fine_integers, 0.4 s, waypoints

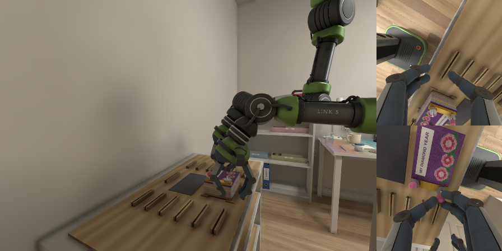R 419 135 134, 0 -1 -100, -93 -37 0, 5, tips 0 -12 144, 12 12 146, -12 9 146. L 358 275 117, 0 0 -100, 92 39 0, 34, tips 0 26 146, 12 -25 147, -12 -25 147. Base. Camera 242 731 357, 48 -87 -11, -88 -48 -3
41883,13527,13382,25951,-17653,94,504,0,-1152,14400,1152,1190,14573,-1151,933,14591,35848,27456,11652,17300,26200,-69,3375,0,2599,14555,1151,-2503,14666,-1152,-2468,14684,0,0,0

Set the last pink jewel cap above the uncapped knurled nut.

41863,13619,13143,25952,-17622,11,0,0,-652,14202,1152,666,14380,-1151,597,14457,35861,27488,11624,17110,26328,-81,3321,0,2608,14551,1151,-2472,14660,-1151,-2479,14678,-3,-1,-4
